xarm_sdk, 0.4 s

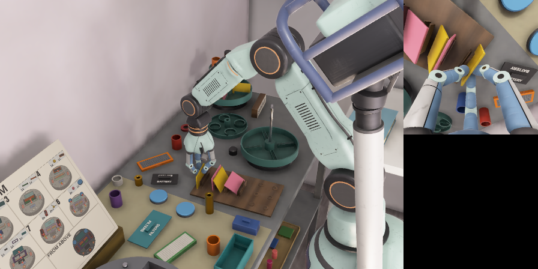R 433 -134 58, 0 0 -100, 100 2 0, 7, tips 0 -12 147, 9 6 148, -10 6 147. Base. Camera -8 947 1025, 30 -76 -58, -94 -35 -3
arm.set_servo_cartesian([432.8, -133.6, 58.2, -179.8, -0.1, 91.1])
arm.set_gripper_position(43)
arm.move_thumb(0.0, -11.8, 147.1)
arm.move_index(9.5, 6.3, 147.7)
arm.move_middle(-9.7, 6.2, 147.2)
base.move(0.0, 0.0, 0.0)

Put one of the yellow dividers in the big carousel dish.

arm.set_servo_cartesian([432.8, -133.6, 57.8, -179.8, -0.1, 91.1])
arm.set_gripper_position(0)
arm.move_thumb(0.0, -4.2, 143.5)
arm.move_index(0.3, 0.1, 142.1)
arm.move_middle(-2.0, 1.0, 142.4)
